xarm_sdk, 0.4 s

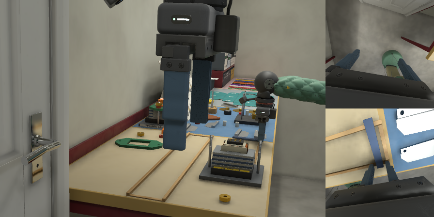R 559 -681 24, 0 0 -100, -4 -100 0, 33. L 605 468 322, 0 0 -100, 0 -100 0, 110. Base. Camera 518 893 422, 26 -95 -19, -96 -27 4
right.set_servo_cartesian([558.6, -680.7, 24.4, -179.8, -0.3, -2.6])
right.set_gripper_position(252)
left.set_servo_cartesian([605.3, 467.7, 321.5, -180.0, 0.1, 0.0])
left.set_gripper_position(850)
base.move(0.0, 0.0, 0.0)

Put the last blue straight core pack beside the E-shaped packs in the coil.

right.set_servo_cartesian([558.7, -680.7, 23.9, -179.7, -0.2, -2.6])
right.set_gripper_position(0)
left.set_servo_cartesian([605.3, 468.0, 321.4, -180.0, 0.1, 0.0])
